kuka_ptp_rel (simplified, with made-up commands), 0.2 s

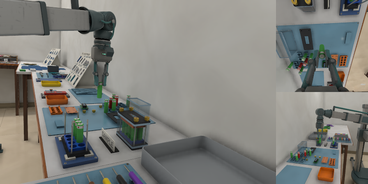R joints 60 99 136 136 0 -99 -60, 407 -629 968, 0 0 -100, 1 100 0, 17. Torso joints 586. Base. Camera -307 -379 1086, 84 -50 -19, -50 -86 9

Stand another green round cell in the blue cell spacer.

PTP_REL {A1 2.25, A2 1.13, A3 -18.8, A4 -18.8, A5 0.00, A6 -1.13, A7 -2.25}
GRIP(11.2)
